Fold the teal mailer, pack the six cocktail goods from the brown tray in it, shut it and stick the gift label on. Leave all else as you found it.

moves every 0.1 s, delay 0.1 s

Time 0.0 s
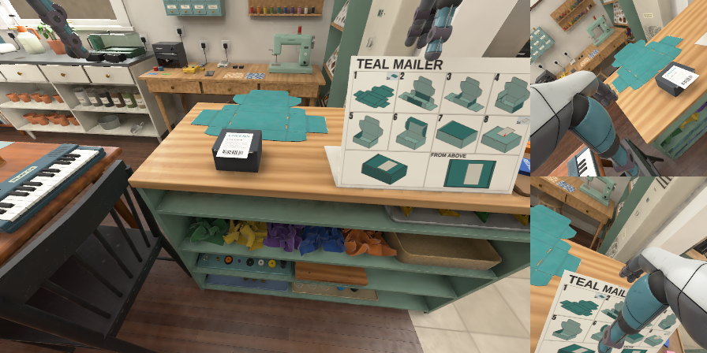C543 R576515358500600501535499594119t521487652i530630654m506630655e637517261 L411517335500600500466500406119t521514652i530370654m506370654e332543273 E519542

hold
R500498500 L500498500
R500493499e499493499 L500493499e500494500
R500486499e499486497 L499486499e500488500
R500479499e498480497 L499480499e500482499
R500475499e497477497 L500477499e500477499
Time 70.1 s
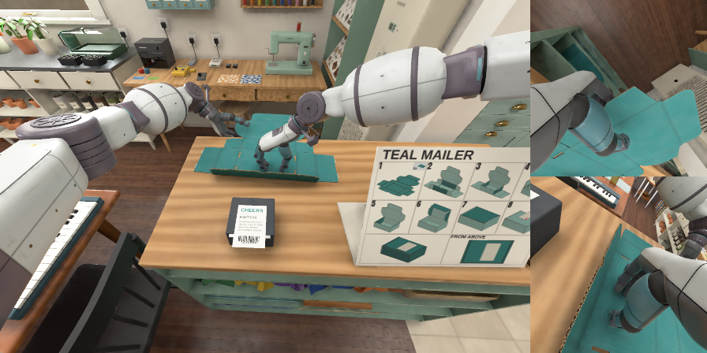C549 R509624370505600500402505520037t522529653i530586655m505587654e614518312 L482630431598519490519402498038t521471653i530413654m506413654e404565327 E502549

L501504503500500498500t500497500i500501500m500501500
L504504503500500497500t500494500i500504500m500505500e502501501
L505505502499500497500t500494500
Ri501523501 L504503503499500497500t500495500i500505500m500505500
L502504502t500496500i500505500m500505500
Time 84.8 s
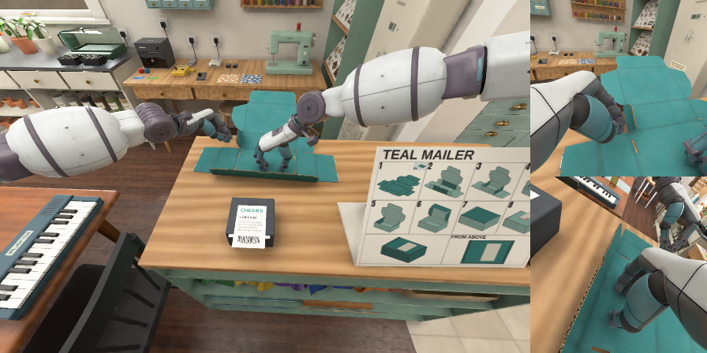C549 R508624370504600500402504520038t522529653i530587655m505587654e614518311 L466614394562578506490515402000t519446651i528436654m505440653e348557285 E502549

L471507467501501493500t506474488e477493460
Ri502520502 L472511466500501495500t505472487i498521490m501507497e479491461
L475513465499501496500t504474488i497520491m500506496
L479514465499501496500
L485513466499501497500t505478491i500519492m501505497
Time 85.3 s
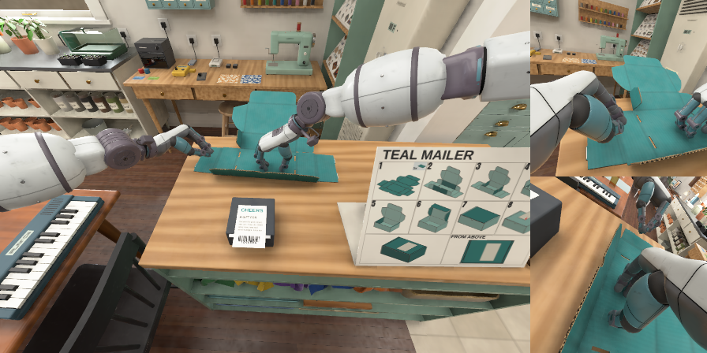C549 R509625370505600500402505520038t522529653i530587655m505587654e614518312 L451616376570571506491518402000t520445651i529435655m505440653e336553264 E502549

L491512467t505477490i500520491
L499510471
L505510475499501500500i498519491
L512508481m501506497
L517506488t504476489
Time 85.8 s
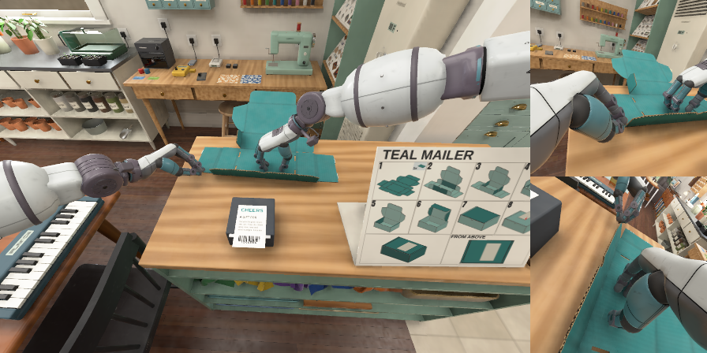C549 R509625370505600500402505520038t522529653i530587654m505587654e614518312 L446620358572570506490518402000t520445652i531436655m506439653e331552250 E502549

L521504494t505476489i498519491
L524503499t505475488
L521499509500500501500i499521490m500507496
Ri501520502 L513494522500500504500t506473488
L509491532500499507500t506475488m501507496
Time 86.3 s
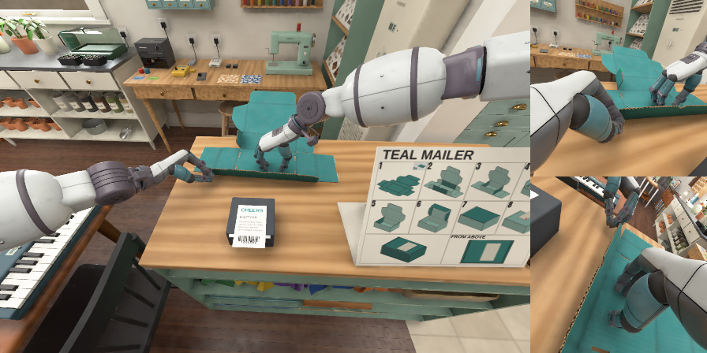C549 R509625370505600500402505520038t522529653i530587654m505587654e614518312 L457621354571570505490518402000t519446651i527435655m506439653e332559252 E502549

L511491535500498509500t505476489i497519491e512503532
Ri500520503 L517494534498498510500t504477489
L525495530494498513500t504475488i496520491
L527498522490499513500t504474487i496520490
L524500513488499510500
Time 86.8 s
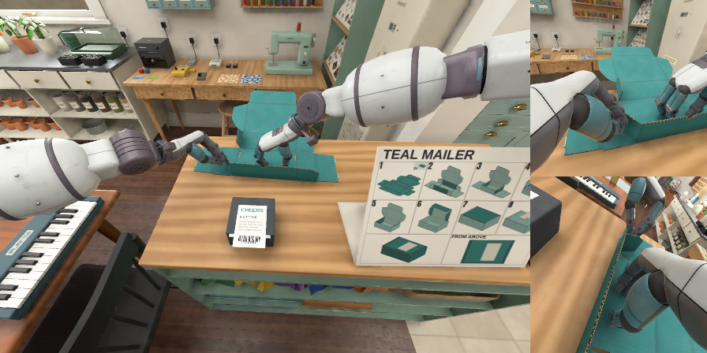C549 R509624370505600500402505520037t522529653i529586655m505587654e615518312 L465616369559581504490513401000t520444651i531436655m506439653e340561270 E502549

L520502507488500507500t506474488
Ri501520501 L518502505489500506500t506473487i499523489m500508496e517493529
L520502501489500506500e519494529
L524504495488500507500t505474488i498522490e522497530
L524507489489501508500t505478490i497519491m501506497e521499527
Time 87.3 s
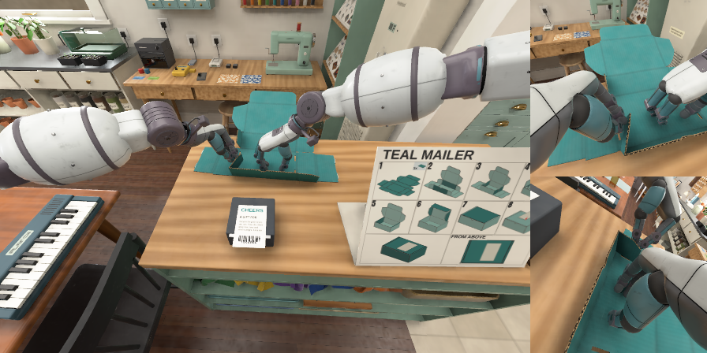C549 R509624370505600500402505520037t522529653i530586655m505587654e615518312 L476616371546588488490491401000t520444651i531436655m505439653e351560288 E502549

Ri502521502 L520507485493502508500t505477489i497521491m502508497e517498521
L513508485496501507500t504484493i495514494m502504498
L506507490t504484492i494513494m501507496
Ri501520502 L502505496t504493498i498509496m501503498
L500504500t505485493i497516493m501508496
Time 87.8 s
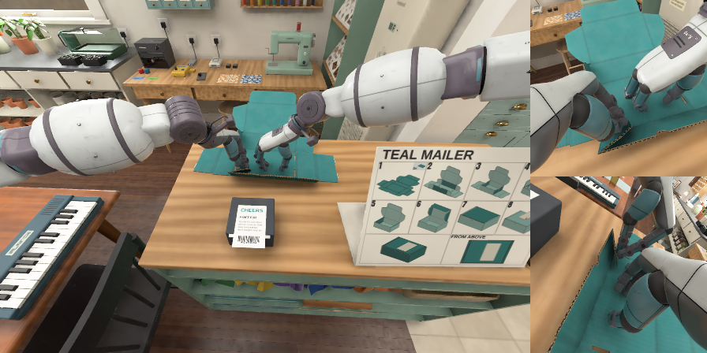C549 R508624370505600500402505520038t522529653i530587654m505587654e614518312 L484618363536591478491480403000t519440650i532438654m506438654e357560296 E502549

L496500507501500498500t504489495i496513494m501506497
L491495517505500495500t504493497i497510496m500505498
L482494524506499492500t503501500i497504498m500501499
L473496525502498490500t503500500
L471499519502499489500t504498500m501502499
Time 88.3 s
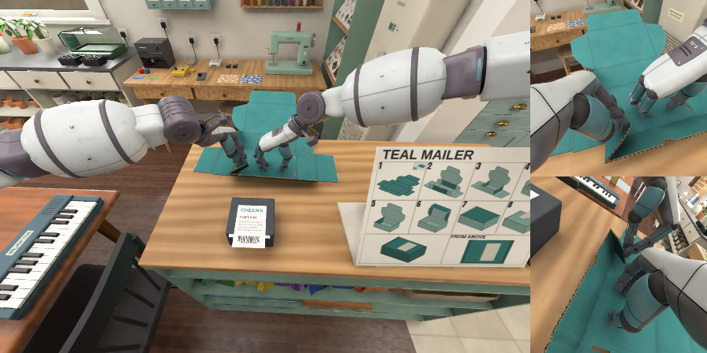C549 R508624370505600500402505520038t522529653i530587654m505587654e614518312 L481616367541590483490485402000t519441650i531438654m505438654e354560293 E502549

Ri501519503 L473501510505499490500t504494498i498508496m501503498e480499472
L477503502508499491500t504493498i498509496m501504498e480499470
L478502500509499491500i498510496
L481501502507503494500t505492497
L484498506506509500500i498511495
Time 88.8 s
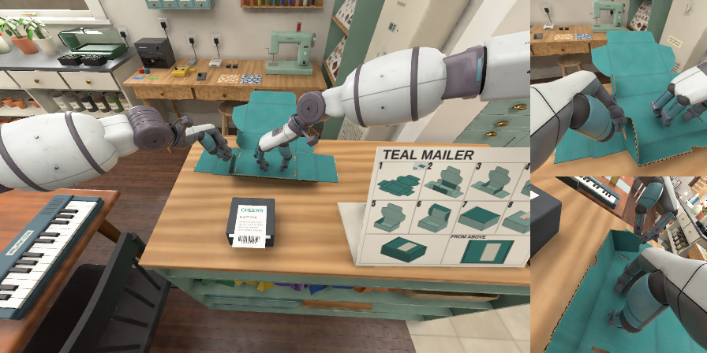C549 R509624370505600500402505520037t522529653i530587655m505587654e614518312 L468615372556582492490497401000t518441650i531437654m505437654e344560278 E502549

Ri501520502 L487495509505513504500
L487494510504514505500t505491496i499512495m501505497
L487494510504514505500t505489496i499513495m501506497
L486493510504514505500t505488495i499514494
L487493509504514505500t505487495m501507497
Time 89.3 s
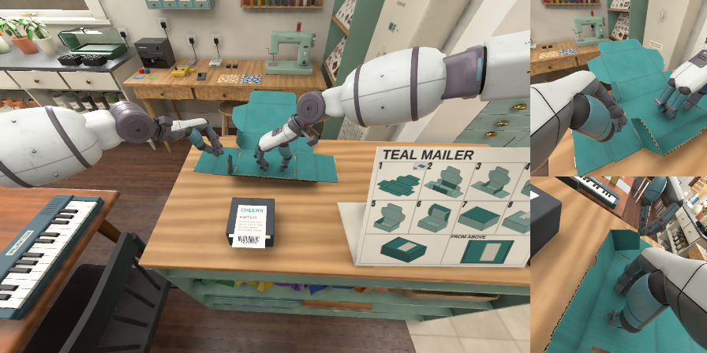C549 R508624370505600500402505520037t522529653i530586655m505587654e614518312 L461612374550586489469506405000t518440650i531437654m505437654e342556276 E502549

L487494509504515505500t505488495e502494505
L490496508503512504500t505487494
Ri501521501 L495498506t505488495
L499503503500501501500t505487494m501507496
Lt505486494i498515493
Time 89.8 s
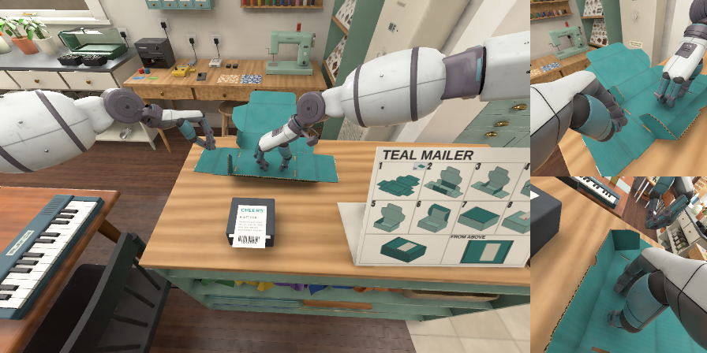C549 R508625370505600500402505520037t522529653i530586655m505587654e614518312 L455608377541590485449509414000t519440650i531437654m505437654e343555278 E502549

Lt506485493m501508496
Lt506483492i497516492
Lt505482491i496516492m501508495
Lt506481491i497517492m501509495
Ri501520503m501500500 Lt508479490i500520490
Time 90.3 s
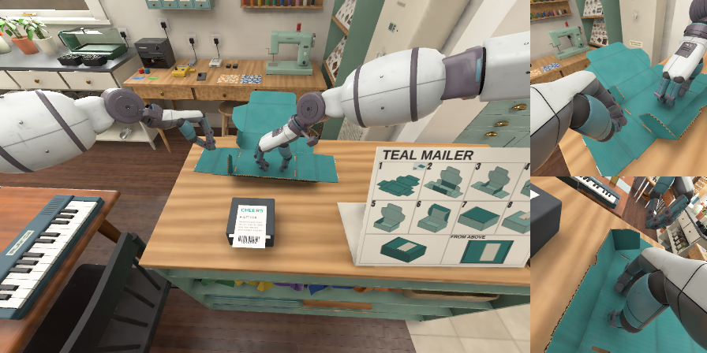C549 R509625370505600500402505520038t522529653i530587654m505587654e614518312 L455608377540590485449509414000t517440649i528437654m505436654e343555278 E502549

Lt509480491i502517493m502510495
Lt506495498i500501499m502509493
Lt501523507i497472505m503519471
Lt502556507i494446502m503515452
Ri501520502m499500500 Lt498565505i495447501m503510443
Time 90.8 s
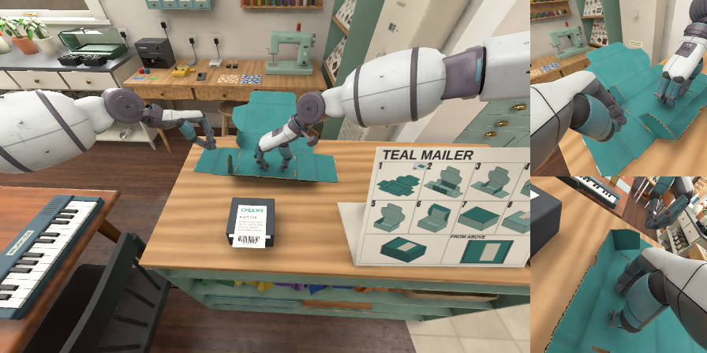C549 R509625370505600500402505520038t522529653i530587655m506587654e614518312 L455608377540590485449509414000t519440649i530433655m505436652e343555278 E502549

Lt498544499i494463495m501497466
Lt502529495i496481495
Lm500498496
hold
hold
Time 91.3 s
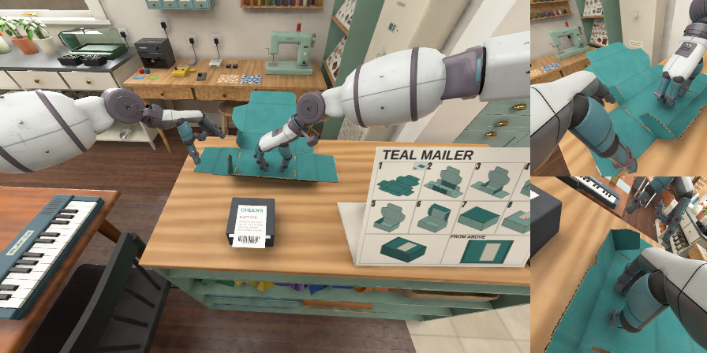C549 R509625370505600500402505520038t522529653i530587655m505587654e614518312 L455608377540590485449509414080t521510653i522372653m509447595e343555278 E502549

hold
L497503506503507501500t500494501i500502500
L494503508506514503500t500490501i500505501
L492504509507517504500t500488501i500508501
L493504509507518504500t499488500i499509501
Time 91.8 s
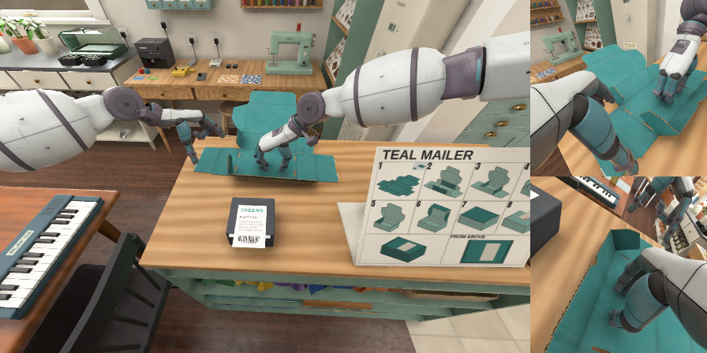C549 R509625370505600500402505520038t522529653i530587655m505587654e614518312 L454608378537592486441512420077t522508653i522374653m508446593e344556279 E502549

L493504509507518504500t499489500i499510501
L493504509507517504500t500489500i500510500
L492504509507517504500t500491498i500511500
L492504508507517504500t501490492i500511498
L493504508507517504500t502488484i500511492e508501512
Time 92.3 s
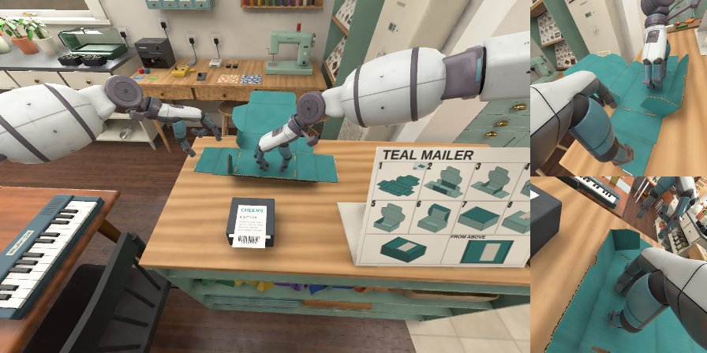C549 R509625370505600500402505520038t522529653i530587655m505587654e614518312 L450609381526596489418516445052t521490653i522390655m508446593e347559284 E502549

L493504508507517504500t503490483i502510487e508500512
L493504509507517504500t502495490i503509484e508501511
L493505508507517504500t501498495i502503492
L493509508507517504500t500499498i500500499
L493515507507516504500i500501497
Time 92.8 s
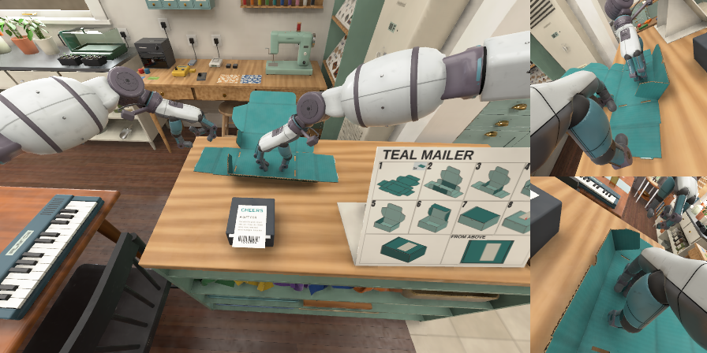C549 R509624370505600500402505520038t522529653i530587655m505587654e614518312 L446610384517598496404516477030t524477635i524406638m508446593e351560289 E502549

L494525506504510503500
Ri501519502 L493531505
L495533504e502509500
L497530504e502507500
Ri501519503 L499526503
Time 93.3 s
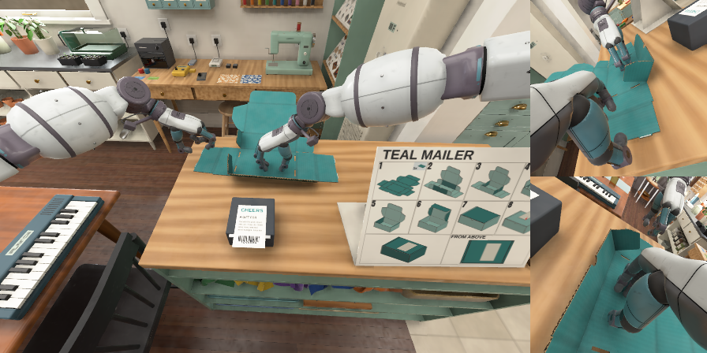C549 R509624370505600500402505520037t522529653i530587654m505587654e615518312 L443622386514599501401514492029t524476634i524407635m508446593e354565291 E502549

L499522503
L499514503
hold
Ri501520502
hold
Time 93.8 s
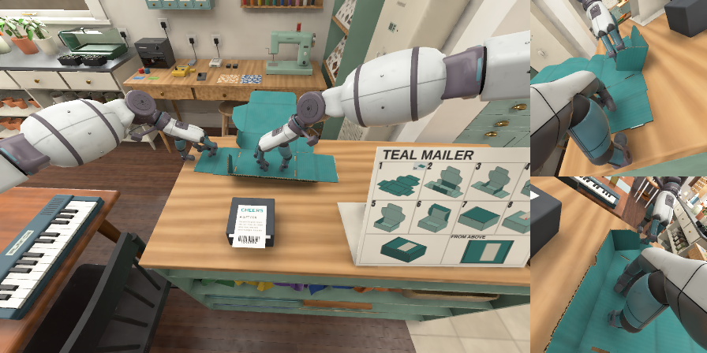C549 R508624370505600500402505520037t522529653i530586655m505587654e614518312 L442630386514599501401514492029t524476634i524407635m508446593e355568291 E502549

hold
hold
L500502502
hold
Ri501521501
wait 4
L499504503
L499505503
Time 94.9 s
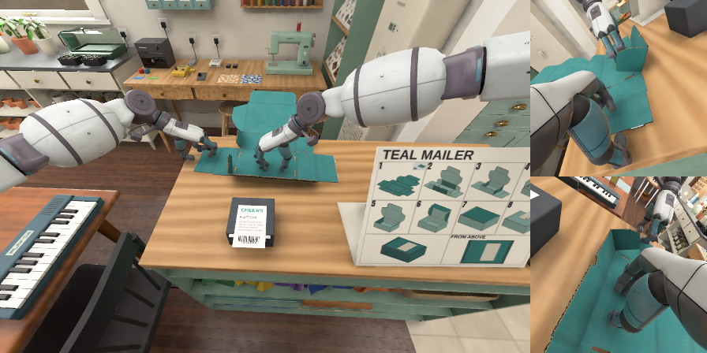C549 R509625370505600500402505520038t522529653i530587654m505587654e614518312 L442630386514599501401514492029t524476634i524407635m508446593e355568291 E502549

L500506503
L500505503
L499505502
Ri501519502 L499504502
hold
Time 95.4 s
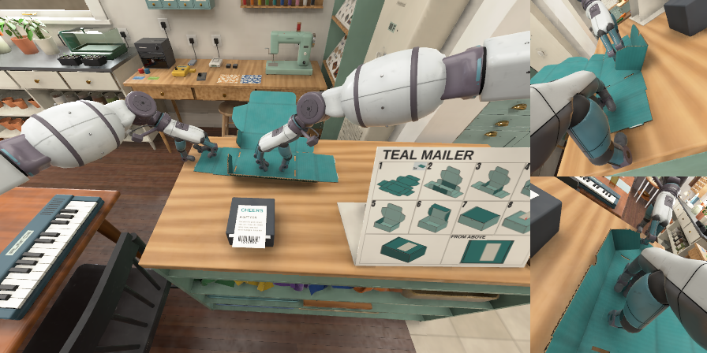C549 R509625370505600500402505520038t522529653i530587654m505587654e614518312 L442631386514599501401514492029t524476634i524407635m508446593e355568291 E502549

L500503503
Ri501519503
hold
L499503503
L499504503
L500505503
L500506503
hold
Lt500501500
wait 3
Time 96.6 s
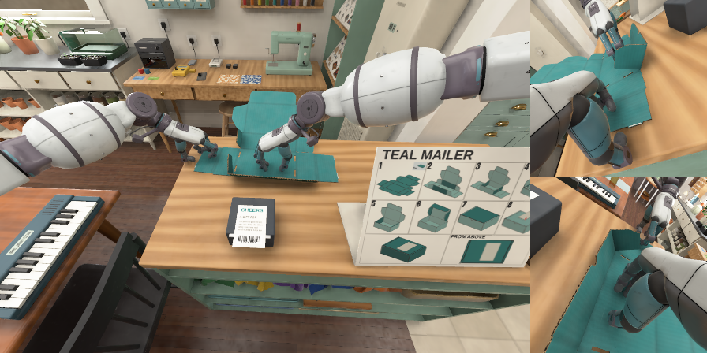C549 R508625370505600500402505520037t522529653i530587655m505587654e614518312 L442632386513599501401513492029t524476633i524407635m508446593e355569291 E502549

L502505502
L503505502t499501501
L504505502
L505505503
L506505503t500500501
L505505502
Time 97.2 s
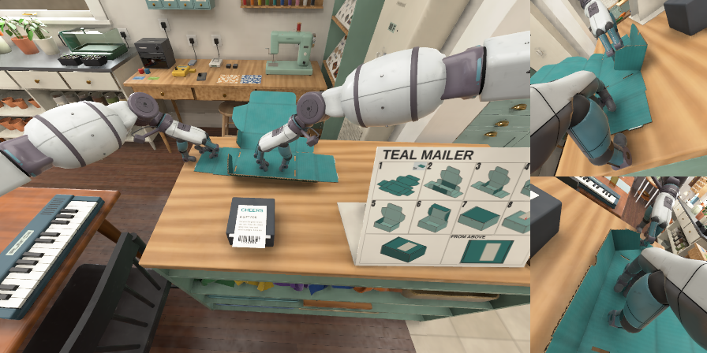C549 R509625370505600500402505520037t522529653i530587655m505587654e614518312 L444632386513599501401513492030t523477633i524407635m508446593e356569291 E502549

Ri502520502 L505505502
L505505502
L506505503t501500501
L506505503
Ri501520502 L507506502
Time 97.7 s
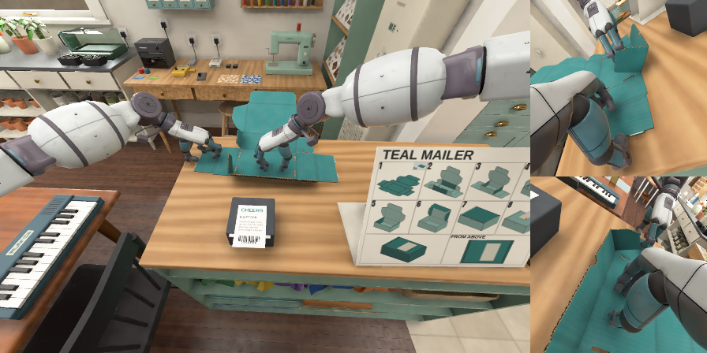C549 R509625370505600500402505520037t522529653i530587655m505587654e614518312 L446631386513599501401513492030t523477634i524407635m508446593e356569292 E502549

L500503503500500500500t501498500
hold
Lt501498499
hold
Lt501498498
Lt501498498
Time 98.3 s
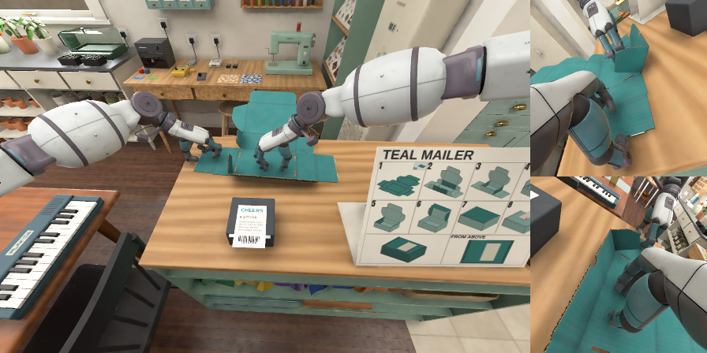C549 R509624370505600500402505520037t522529653i530587655m505587654e615518312 L446631386512599501401513493030t524477635i524407635m508446593e357569292 E502549

hold
L502503503t501498498
L503503503
L504503502
hold
Ri501521502 Lt500497499
hold
L505503502
L505503503
L504502503t501497498
L504501503
L505499502
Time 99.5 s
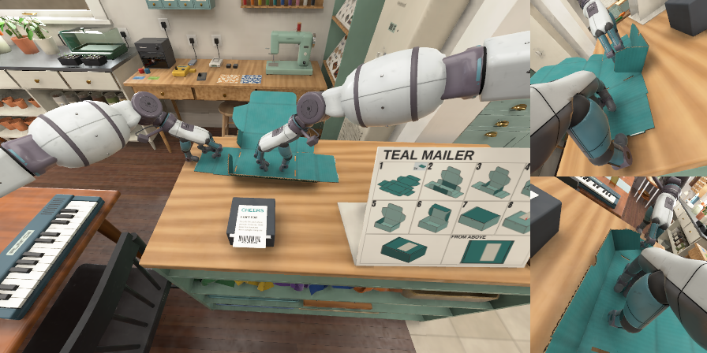C549 R509625370505600500402505520037t522529653i530586654m505587654e615518312 L447631386513599501401513493030t524477634i524407635m508446593e357569292 E502549

L505497502
L505497502t501496497
Ri501522502 L506497502
L506495502
L507493502
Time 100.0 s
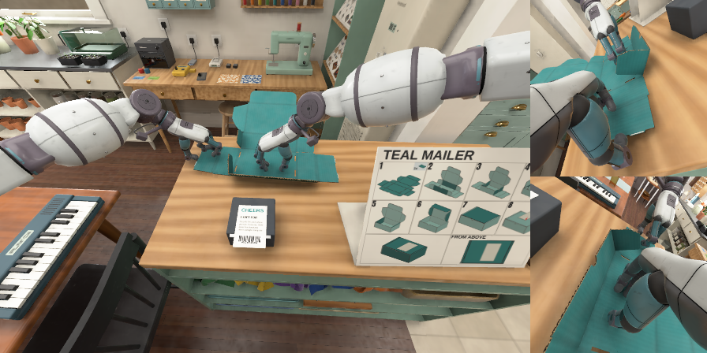C549 R509625370505600500402505520037t522529653i530586654m505587654e615518312 L447629386513599501401513493030t524477634i524407635m508446593e357569292 E502549

L507493502
L508492502
L510490502t500496498
L511488502
L508493502t500497499
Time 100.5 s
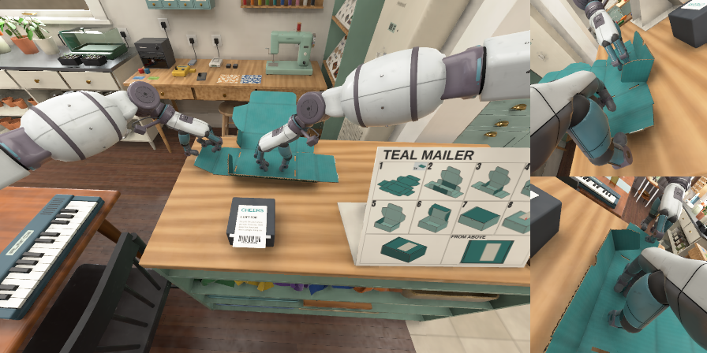C549 R509625370505600500402505520037t522529653i530586654m505587654e615518312 L448623385513599501401513493029t524476632i524407635m508446593e357567293 E502549

Ri501522502
L502503503t500501501
Lt500503502
L500501503
L504496502499500499500
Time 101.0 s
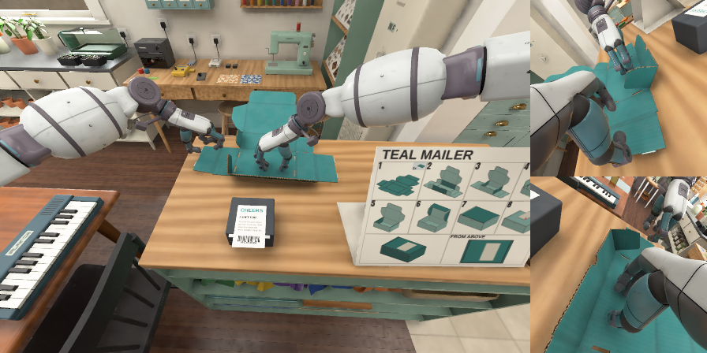C549 R509625370505600500402505520038t522529653i530588655m505587654e614518312 L450620385513599501401513492027t524474632i524407635m508446593e356566293 E502549

Ri501520502 L510490501499500498500
L517488501t500501500
L521490501
L524494501e508496511
L523497501e507497509
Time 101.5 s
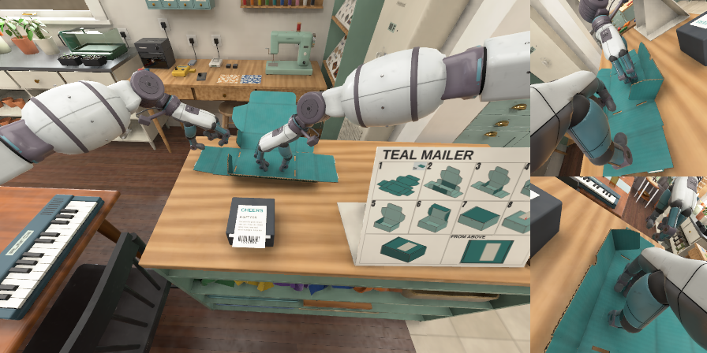C549 R509625370505600500402505520038t522529653i530588655m505587654e614518312 L457615384514599501401514492029t524476633i524407635m508446593e358565295 E502549

Ri501519502 L502499503e501497502
L477503505e493498493
L459513506e488502486
L455524506e489506485
L469521506
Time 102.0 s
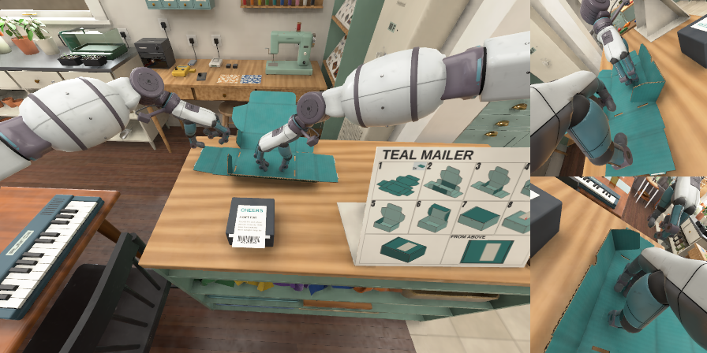C549 R509625370505600500402504520038t522529653i530588654m505587654e614518312 L454614385514599501401514492030t524477633i524407635m508446593e357564294 E502549

L488510504
hold
hold
L493515504
L487526504
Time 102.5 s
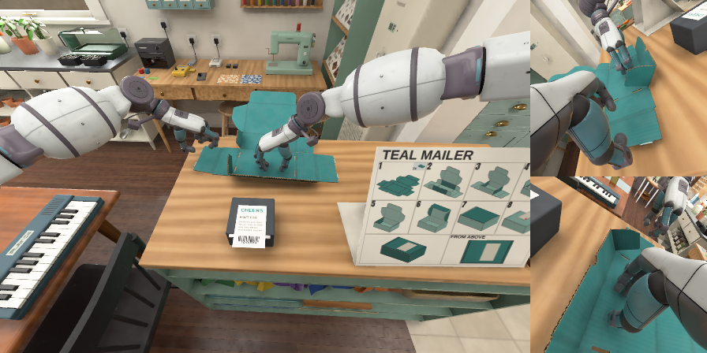C549 R508625370505600500402505520038t522529653i530587654m505587654e614518312 L446619385514599501401514492030t524477633i524407635m508446593e355566292 E502549

L490528504
L497521503
L501517503
Ri500519503 L502516503
L503511503
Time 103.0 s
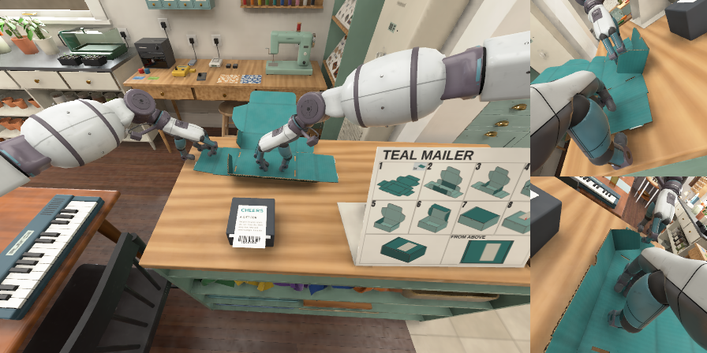C549 R509625370505600500402505520038t522529653i530587654m505587654e614518312 L443630386515599501401515492030t524477633i524407635m508446593e356570290 E502549

L505506502e501498502
hold
Ri501520502
hold
Lt500500501
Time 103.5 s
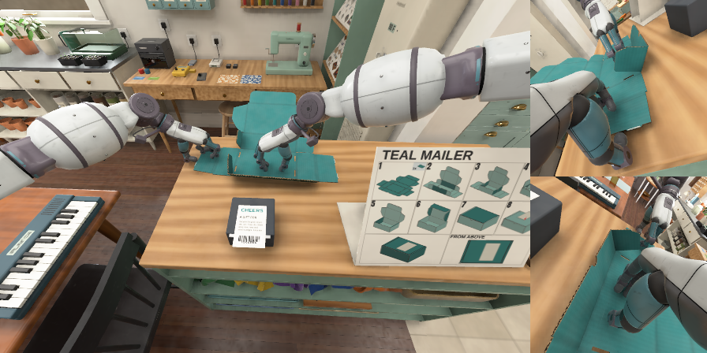C549 R508625370505600500402505520037t522529653i529586655m505587654e614518312 L445632386514599501401514492029t524476633i524407635m508446593e356570291 E502549

Lt499500501
L502504503
L503504503
Ri502520501 L504504503
L504504503
L505504502
L505504502
